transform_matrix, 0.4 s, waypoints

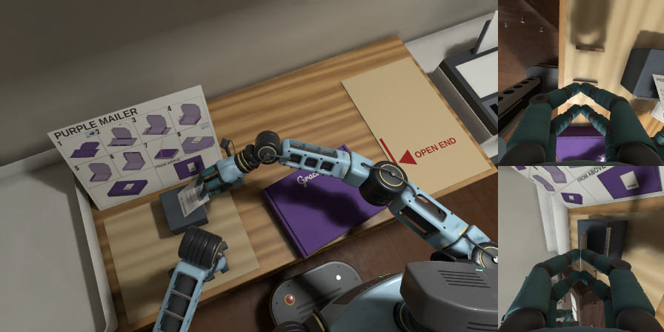R 518 294 154, 1 84 -54, -1 -54 -84, 0, tips 19 -6 130, 19 5 130, -19 4 130, -19 -7 130. L 325 340 160, 0 1 -100, 99 11 0, 0, tips 19 6 130, 19 -7 130, -19 -7 130, -19 6 130. Base. Camera 201 285 1030, 35 -14 -93, -38 -92 0
right matrix: 1.000 -0.010 0.014 0.518 -0.017 -0.543 0.840 0.294 0.000 -0.840 -0.543 0.154; gripper: 0.000; thumb: 0.019 -0.006 0.130; index: 0.019 0.005 0.130; middle: -0.019 0.004 0.130; ring: -0.019 -0.007 0.130
left matrix: -0.107 0.994 0.002 0.325 0.994 0.107 0.010 0.340 0.009 0.003 -1.000 0.160; gripper: 0.000; thumb: 0.019 0.006 0.130; index: 0.019 -0.007 0.130; middle: -0.019 -0.007 0.130; ring: -0.019 0.006 0.130
base: 0.000 0.000 0.000

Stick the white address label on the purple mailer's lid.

right matrix: 1.000 -0.009 0.015 0.517 -0.018 -0.542 0.840 0.296 0.000 -0.840 -0.542 0.171; thumb: 0.019 0.002 0.127; index: 0.019 -0.007 0.124; middle: -0.019 -0.009 0.123; ring: -0.019 0.007 0.123
left matrix: -0.107 0.994 0.001 0.325 0.994 0.107 0.009 0.339 0.009 0.002 -1.000 0.160; thumb: 0.019 0.003 0.130; index: 0.019 -0.004 0.129; middle: -0.019 -0.004 0.129; ring: -0.019 0.003 0.129
